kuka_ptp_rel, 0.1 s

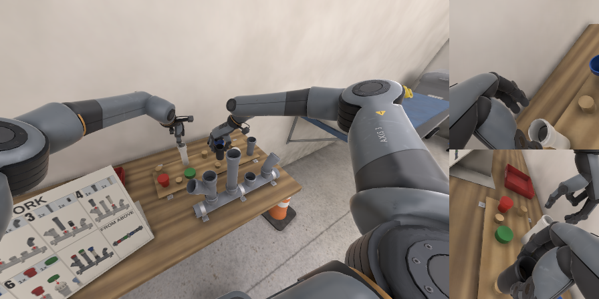R joints 91 64 -99 85 135 -43 -50, 641 -185 145, 0 0 -100, 37 93 0, 32, tips 15 23 123, 26 70 124, 6 71 124, -13 41 59. L joints 101 26 -109 46 -76 43 -148, 736 -22 181, 0 1 -100, -98 19 0, 56, tips 17 -11 124, 27 -83 125, 6 -83 125, -13 -40 66. Torso joints 651. Base. Head -19 41. Camera 130 -28 613, 71 -25 -66, -33 -94 0

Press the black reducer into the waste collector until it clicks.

R: PTP_REL {A1 1.59, A2 4.35, A3 -0.37, A4 4.98, A5 -0.78, A6 -0.29, A7 1.45}
R: GRIP(16.9)
L: PTP_REL {A1 -0.04, A2 -0.02, A3 0.02, A4 -0.07, A5 0.03, A6 0.00, A7 -0.06}
L: GRIP(55.8)
